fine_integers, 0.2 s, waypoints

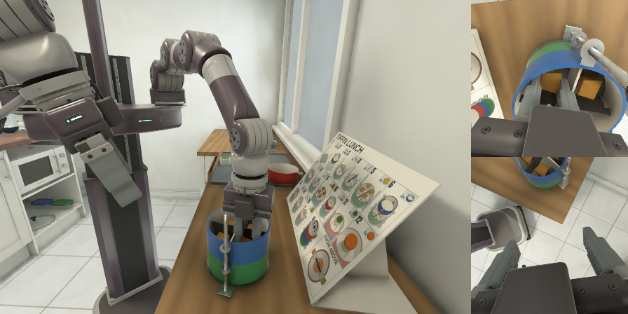R 536 -71 1119, 3 36 -93, 100 -9 0, 94. L 592 137 947, 1 1 -100, -82 -57 -1, 26. Base. Camera 872 -117 1250, -75 59 -30, 61 79 1
53633,-7125,111871,-21158,-19296,-3919,9400,59234,13726,94719,-27763,14544,-45,2581,0,0,0

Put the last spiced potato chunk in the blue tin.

53627,-7121,111878,-21158,-19295,-3921,9400,59244,13775,94712,-27763,14545,-31,4081,1,3,3
